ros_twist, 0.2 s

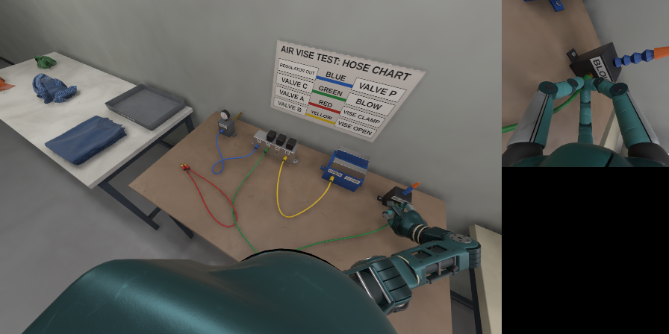R 626 -307 57, 83 1 -56, 29 -86 41, 4, tips 0 -12 152, 6 3 150, -10 6 152. Base. Camera 91 37 711, 52 30 -80, 51 -86 0

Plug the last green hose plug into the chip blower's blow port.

twist: {linear: {x: 0.030, y: -0.003, z: 0.001}, angular: {x: -0.01, y: 0.00, z: -0.01}}
gripper: {position: 0.000}
thumb: {thumb_x: 0.000, thumb_y: 0.000, thumb_z: 0.000}
index: {index_x: -0.007, index_y: 0.002, index_z: -0.001}
middle: {middle_x: 0.000, middle_y: 0.000, middle_z: 0.000}
cmd_vel: {linear: {x: 0.000, y: 0.000}, angular: {z: 0.00}}
